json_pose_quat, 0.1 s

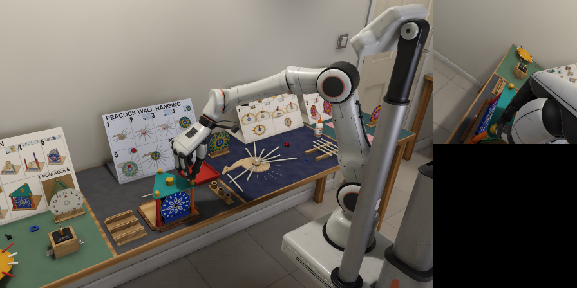R 508 348 174, 1 0 -100, 0 100 0, 0, tips 21 57 176, 24 73 178, 9 63 94, -14 59 84, -31 58 76. Base. Camera -470 898 923, 73 -49 -48, -55 -84 2
{"arm": {"position": [0.508, 0.348, 0.174], "rotation": [0.007, 0.001, 1.000, 0.001], "gripper": 0.000, "thumb": [0.021, 0.057, 0.176], "index": [0.024, 0.073, 0.178], "middle": [0.009, 0.063, 0.094], "ring": [-0.014, 0.059, 0.084], "little": [-0.031, 0.058, 0.076]}, "base": [0.000, 0.000, 0.000]}

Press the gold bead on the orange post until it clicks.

{"arm": {"position": [0.507, 0.348, 0.175], "rotation": [0.004, 0.000, 1.000, -0.001], "thumb": [0.022, 0.065, 0.172], "index": [0.025, 0.066, 0.174], "middle": [0.009, 0.062, 0.096], "ring": [-0.014, 0.058, 0.085], "little": [-0.030, 0.057, 0.077]}}
